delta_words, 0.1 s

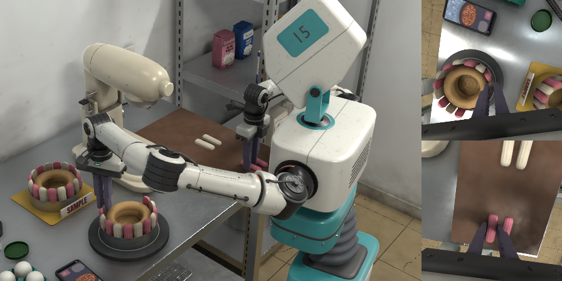R 170 1182 1724, 0 100 0, 60 0 80, 28. L -262 1113 1402, 0 100 0, -96 0 29, 12. Camera 1204, 2 54 84, 100 -3 0

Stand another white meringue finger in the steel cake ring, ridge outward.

R close 3 L right 0 open 8
